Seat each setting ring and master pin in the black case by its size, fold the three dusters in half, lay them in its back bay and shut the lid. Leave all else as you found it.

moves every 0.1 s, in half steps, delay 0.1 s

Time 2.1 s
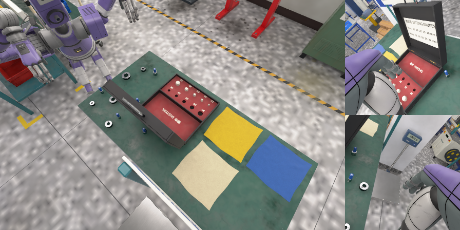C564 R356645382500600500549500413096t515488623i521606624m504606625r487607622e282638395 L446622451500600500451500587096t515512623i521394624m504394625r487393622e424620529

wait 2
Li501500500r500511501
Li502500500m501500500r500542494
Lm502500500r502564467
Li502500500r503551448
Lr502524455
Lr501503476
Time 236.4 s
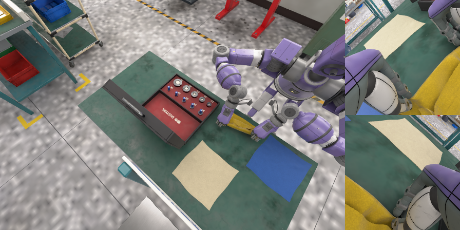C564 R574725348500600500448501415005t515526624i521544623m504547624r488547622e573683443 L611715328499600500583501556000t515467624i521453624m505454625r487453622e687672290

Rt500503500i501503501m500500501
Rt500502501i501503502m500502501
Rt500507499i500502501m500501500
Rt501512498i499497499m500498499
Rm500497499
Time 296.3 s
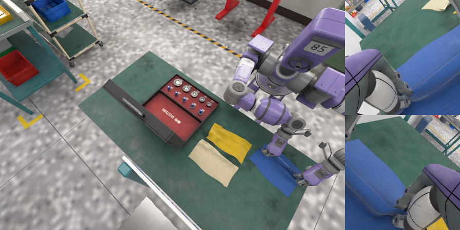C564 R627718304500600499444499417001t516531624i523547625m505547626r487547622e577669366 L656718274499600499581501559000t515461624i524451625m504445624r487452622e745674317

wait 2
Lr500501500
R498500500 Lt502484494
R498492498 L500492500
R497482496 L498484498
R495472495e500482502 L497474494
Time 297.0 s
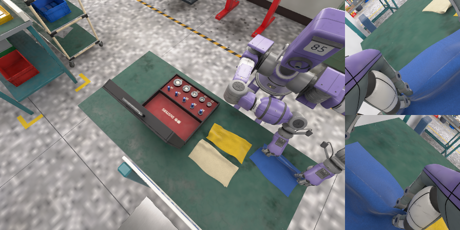C564 R627716303500600499444500417001t516531624i523547625m505547626r487547622e577668366 L656716274499600499581501559000t514461624i524451625m504446624r487453622e745674317

R493466493e503464504 L495466495
R492458491500498500500e503452506 L495460495
R492454489e503458508 L495456493502498500500e493502495
R490452488e503470506 L492456491
R485454486e503466508 L490456490
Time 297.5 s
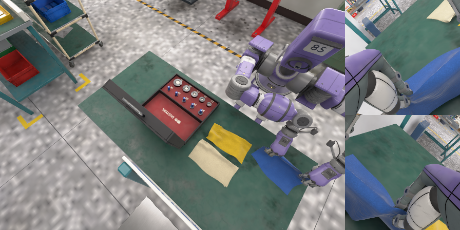C564 R625704301500600499445499416001t516531624i523547625m505547626r487546622e578658368 L655705272499600500580501560000t514460624i524451625m504446624r487453622e742673314

R481462483502498500500e504462510 L485460486500500498500
R478462477e504466510 L482462481500498498500
R475468472 L479466475
R470476469 L475472474
R468482467498498500500 L473478470500498500500
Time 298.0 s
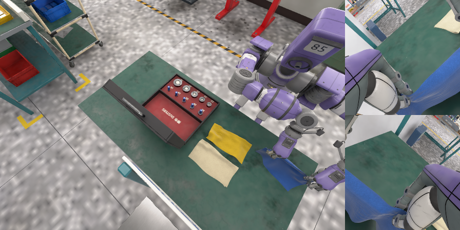C564 R620695296500600501446500416001t516531624i523547625m505547626r487546622e579651370 L651696268500600500580500560000t514460623i524451625m504446624r487453622e736673309

R466486465 L470482469
R466486467 L470484469
R468486467500498500500 L470486469
R468486465 L470486469498498500500
R468486465 L470486469
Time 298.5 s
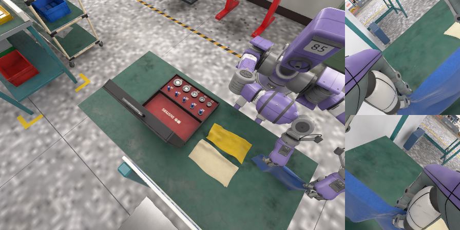C564 R611690287500600500447500415001t516531624i523547625m505547626r487546622e580652369 L643691260500600500579500561000t514460624i524451625m504446624r487453622e724673301

R468486467 L470486467500498500500
R466488467498498500500 L470486469500498500500e461490484
R468488469 L473488472e463486486
R475490474 L477490475
R480492481 L482492481
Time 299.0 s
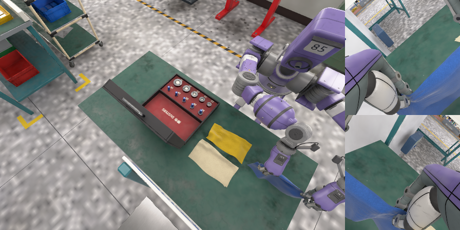C564 R602687277500600500448500415001t516531624i523547625m505547626r487546622e584653367 L635687251500600500578500562000t514460624i524451625m504446624r487453622e713671297

R488494488 L487494486
R493496493
L500498498500498500500
R500500500
L500500500
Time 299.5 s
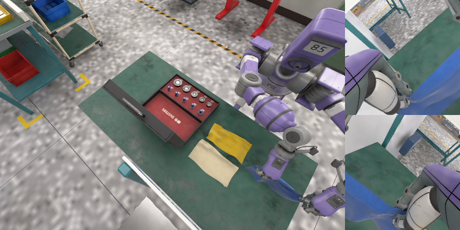C564 R599686274500600500448500415001t516531624i523547625m505547626r487546622e586653365 L632685248500600500578500563000t514460624i524451625m504446624r487453622e709670295

hold
hold
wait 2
L500502500
R505506505500498502500e495492505 L505508503498500502500
R510514510498498502500 L510516508496500503500
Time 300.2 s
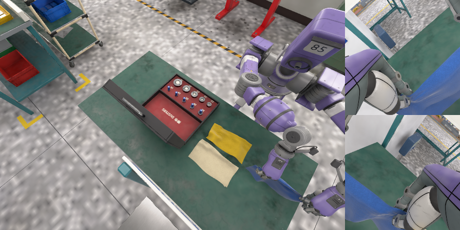C564 R599686274500600500448500415001t516531624i523547625m505547626r487546622e586653365 L632686248500600500578500563000t514460623i524451625m504446624r487453622e709670295

R513522516494500503500 L513522514495500505500
R516530520494500503500 L515530516495500507500
R520530523493500505500 L520532519495500509500
R523532528491500506500 L524532524493500509500
R526534530491500506500 L527532528493502509500
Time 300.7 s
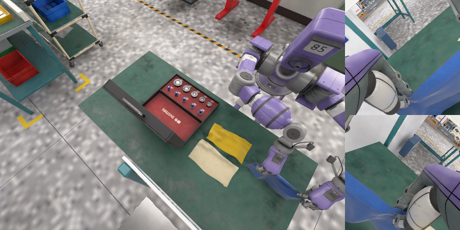C564 R603693279496600494449492415001t516531624i523547625m505547626r487546622e580654368 L636693252494600495577508563000t514460623i524451625m504446624r487453622e719673299

R524532530491500506500 L526532530493502509500
R526530530491498506500 L527532528493500509500
R526530530491498506500 L527532528493500507500
R526532530491500506500 L527532528493500507500
R523532528491500506500e489526498 L525530528493500509500
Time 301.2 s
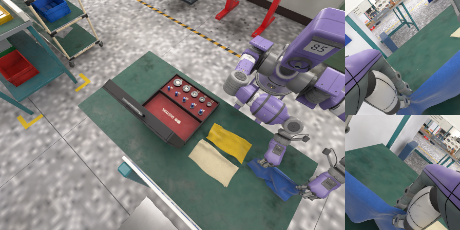C564 R610701287490598484450481415000t516532624i523547625m505547626r487546622e574656371 L643702260486598488577519561000t514460623i524451625m504446624r487453622e735675308

R526532530491500506500e491532497 L525532528493500509500e526494524
R526530530491500506500e495534495 L527532528493500509500e544490541
R526532530491500506500e499538494 L527530530494500511500e542488545
R526530530491500506500e501534494 L527530530493500509500
R526532530491500506500e507538491 L527532528493500509500
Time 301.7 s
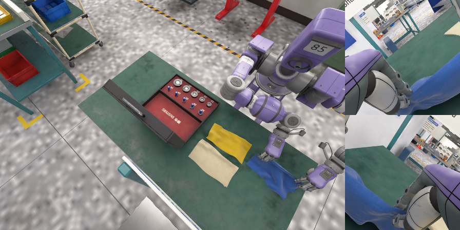C564 R617711296484595474451470418000t516532624i523547625m505547626r487546622e573666369 L650711269476595480574531560000t514460623i524451625m504446624r487453622e749672322

R525532528491500506500e508544490 L525532528493500509500
R526534530493500505500e507552493 L527532530493500507500
R524530530493500505500e507552495 L525530528495500507500
R523528526493500505500e511552494 L523528525495500507500
R520524523495500505500e511550496 L520524521495500505500
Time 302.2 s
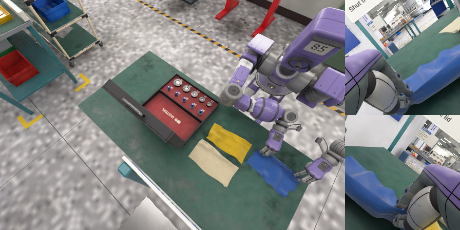C564 R623718303480592467453462421000t516532624i523547625m505547626r487546622e574677368 L656718276470592475571539558000t514460623i524451625m504446624r487453622e755670330

R513516516496500503500e508538499 L515516516497502505500
R510512510496500501500e504530501 L510512510
R505508507 L505506505
hold
hold
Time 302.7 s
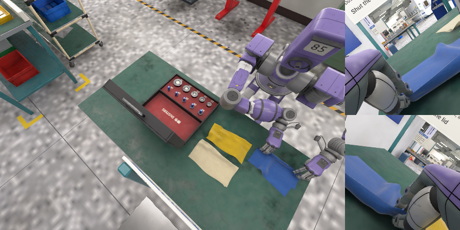C564 R626722306479591464453458422000t516532624i523547625m505547626r487546622e576686368 L659722279467591474571542557000t514460623i524451625m504446624r487453622e758671336

hold
Rt501515495i497493496m500497497r500503500 Lt503487495i496509496m500500499r500497500
Rt500506498i499504500m499508499r500508500 Lt502499499i498499500m500493501r499489501
Rt499494500i500518501m499517500r500518501 Lt501512500i499484501m500486501r500479500
Rt499489501i500521501m500520500r500518500 Lt502517501i499480501m500485501r499479500
Rt499487502i499519500m500517500r501512500 Lt501517501i499480500m500489501r501486499
Rt500493501r500510499 Lt500509501i499489499r501493500
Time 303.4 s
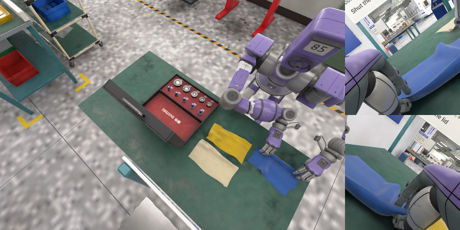C564 R626722306479591464453458422024t515526624i522566626m504565625r487564622e576686368 L659722279467591474571542557024t515473624i522436626m504432625r487432622e758671336

Rt500498500i499503500 Lt500503500
Lr500499500
hold
hold
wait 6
R502494500502500500500 L500494500500498498500
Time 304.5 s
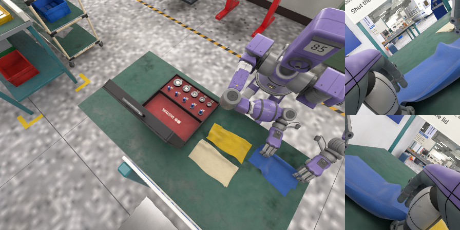C564 R626722306479591464453458422034t515522624i521571626m504571625r487572621e576686368 L659722279467591474571542557034t515478624i521429626m504428626r487428622e758671336

R504484501506500497500 L502484502503498495500
R505472503511500494500 L505474503507500491500
R505462505515500491500e501472496 L503464506510500486500
R504460501517500491500e499456496 L500460502513500483500
R502462498520502488500e498450498 L498462498517500481500
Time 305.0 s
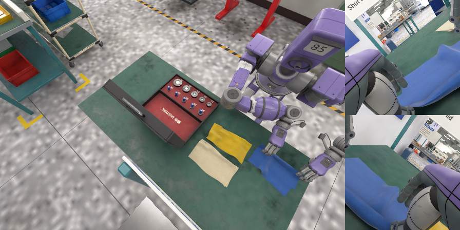C564 R627715307483595472452468419034t515522624i521571626m504571625r487572621e577683367 L660715280475594479573533560035t515478624i521429626m504428626r487428622e757667335

R499466496524502486500e496450501 L497466496517500479500
R497470494524500486500e494454503 L495470495517500479500
R495472495522500486500e495454505 L495472495517500481500
R495476497518500489500e499458504 L495476495515500483500
R497480496515500491500e501462504 L497482496512500486500
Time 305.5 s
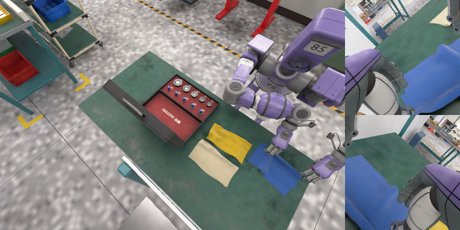C564 R627707307495600493448491415034t515522624i521571626m504571625r487572621e576670367 L660707279493600494577509563035t515478624i521429626m504428626r487428622e752668326

R499486496511500494500e501470504 L498488498508500490500
R500492498507500495500e502482502 L498492498505500493500
L500496498
hold
hold
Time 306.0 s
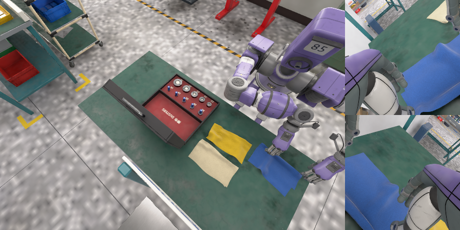C564 R627704307500600500448500414034t515522624i521571626m504571625r487572621e576663368 L659704279500600500578500563035t515478624i521429626m504428626r487428622e747670320

R500506502t500497500i500503500m500503500r500502500 L500508500t500503500i500497500m500498500r500497500
R500516502t500494500i500506500m500506500r500506500e502494500 L498518502500502500500t500508500i500492500m500492500r500491500
R503524504500502502500 L496526503500504500500t500509501i500491500m500491500r500490500
R505530505498504502500 L494530501498504502500t500507500r500493500
R505536505498504500500 L494534501498504502500
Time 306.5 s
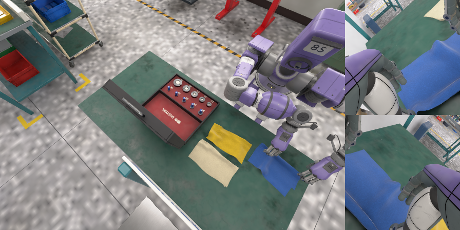C564 R628708307499600500447500415044t515517624i521577626m504577625r487577621e576663368 L659709279500600500579500561050t515486625i521421626m504420626r487420622e748670320

R505540505498504500500 L494538503500506500500
R505540507500504500500 L494540503500506500500
R505538507500504500500 L494540503500504502500
R505536505498504500500 L496534503498504502500
R505530505 L496528503498504500500
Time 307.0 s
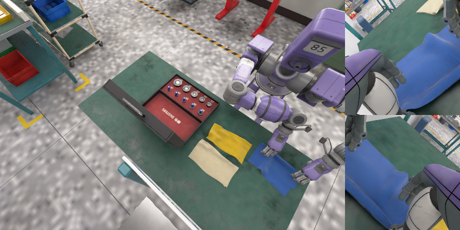C564 R629719309499600499444498417045t515517624i521577626m504577625r487578621e577669367 L657719280499600499582501558053t515488624i521419626m504419626r487418622e748670321

R503522504500502500500 L498522502500504500500
R502516502500502500500e506504497 L498516502
R500508500e502494500 L500508500
Re502496500
hold
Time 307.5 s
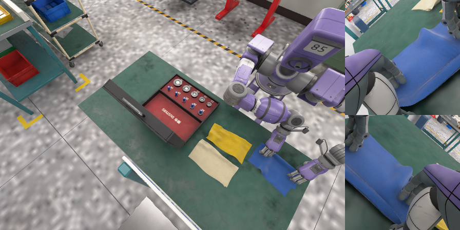C564 R630723310499600498443498418045t515517624i521577626m504577625r487578621e578671366 L657723280498600499583502556053t515488624i521419626m504419626r487418622e748670320

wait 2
R500502500 L500502500
L498504500
R500504500 L498506500
R500504500 L500506500
R500504500
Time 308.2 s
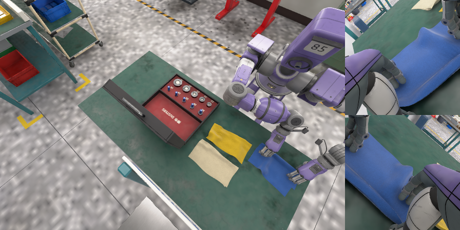C564 R630724310499600498443498418045t515517624i521577626m504577625r487578621e577672366 L657724280498600499583502556053t515488624i521419626m504419626r487418622e748670320

R500504500 L500504500
R500506500 L500506500
L500506500
R502504500 L502506502
R502506502 Li500499500m500499500
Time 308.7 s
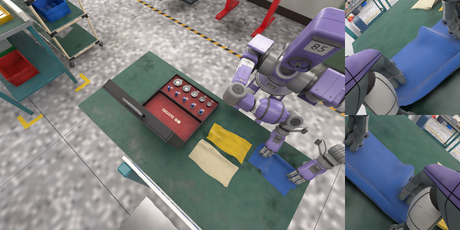C564 R630725310499600498443498418045t515517624i521577626m504577625r487578621e577672366 L657725280498600499583502556053t515488624i521419626m504419625r487418622e748670320

R503504504 L507506505
R505504505 L510506508
R507504507 L512506510
R510504508t501498501 L514506512t501503501
R510504510 L517506513t501504501m501502500
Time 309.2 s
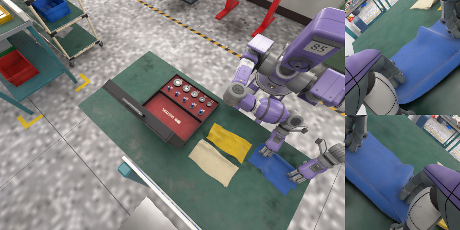C564 R630725310499600498443497418045t515518624i521578626m504578625r487578621e578672366 L658725282498600499583502556052t515485624i521418626m504417625r487418622e749669323

R510504510t501497501 L519506515t501505501
R510506512t501495500i500499499 L519506517t501507501
R512506512t500494500m501499501 L521506517t501508500
R512504512t500492500 L519506517t501508500
R510504510 L519506515t500509500
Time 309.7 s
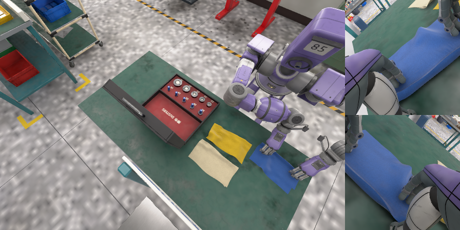C564 R632725313499600498443498418043t515519624i521577625m504578625r487578621e579673366 L662725285498600499583502556051t515484625i521418626m505419625r487418622e752666327

R510506510t500497500m500497500 L519506513i500501500m499501500
R510506508t500502500i500501501 L517506513t500507500
R508504509m500496499 L514506512
R507506507t500502500m500496499 L512504510
R505506505t500501500m500496500 L509504507t500505500
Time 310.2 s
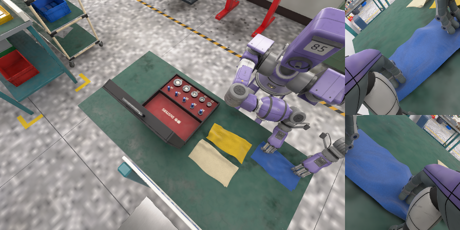C564 R634725315498600498443497418047t515516624i521578626m504579626r487578621e579673365 L666725288498600499583502556055t515489624i521418626m504419625r487418622e754663331

R503504504 L507506503
Ri500499500 Lt499500500
Li500502500
Lt499499500
Lt499498500
hold
Rt500502501i500497500m499496500r500498500 Lt499498500i500503500m500504500r500503500
R500504500t500504501i500494500m500494500r500495500 L500504500t500495500i500505500m500505500r500505500
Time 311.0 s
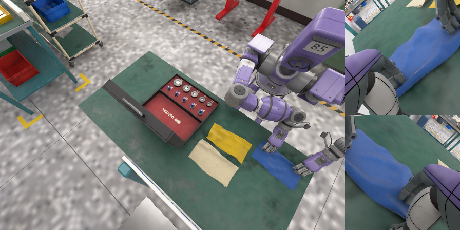C564 R635725315499600498443497418044t515517624i521577626m504576626r487578621e580673365 L667725289498600499583502556058t515491624i521419626m504418625r487418622e755662333

R500504498t500505500i500494500 L498504498m500505500r500505500
R497506496t500506500i500494500m500494500r500495500 L495504497t500495500i500505500m500505500r500505500
R495504495t500507500i500494500m500494500r500495500 L495504495t500495500i500506500m500505500r500505500
R495504493i500494500m500494500r500495500 L495504495t500495500i500506500m500505500r500505500
R495504493t500508499i500494499m500494499r500496500 L495504497t500495500i500506500m500505500r500505500
